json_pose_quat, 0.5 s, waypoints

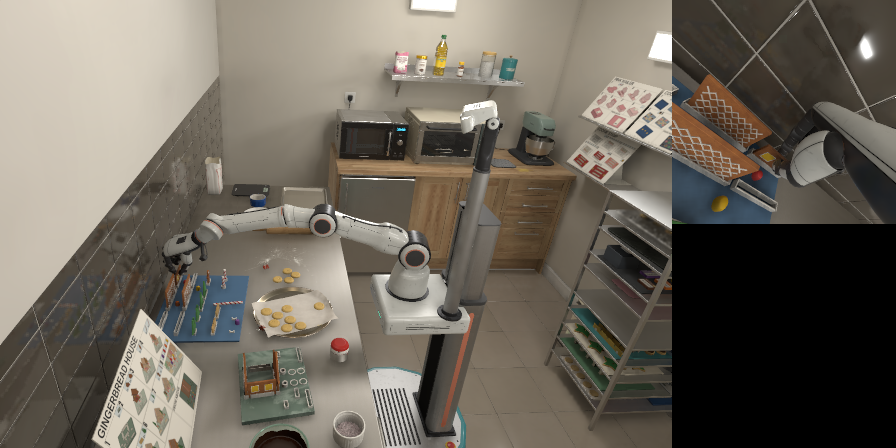R 969 -170 64, 12 -26 -96, 99 -4 14, 0, tips 21 52 176, 23 77 178, 9 62 105, -14 57 93, -30 56 84. Base. Camera 558 1387 1100, -12 -88 -46, -99 11 6
{"arm": {"position": [0.969, -0.170, 0.064], "rotation": [0.140, 0.721, 0.677, -0.045], "gripper": 0.000, "thumb": [0.021, 0.052, 0.176], "index": [0.023, 0.077, 0.178], "middle": [0.009, 0.062, 0.105], "ring": [-0.014, 0.057, 0.093], "little": [-0.030, 0.056, 0.084]}, "base": [0.000, 0.000, 0.000]}

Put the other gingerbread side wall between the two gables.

{"arm": {"position": [0.957, -0.161, 0.125], "rotation": [0.142, 0.713, 0.685, -0.042], "thumb": [0.022, 0.063, 0.173], "index": [0.025, 0.068, 0.175], "middle": [0.009, 0.062, 0.094], "ring": [-0.014, 0.058, 0.084], "little": [-0.030, 0.058, 0.076]}}
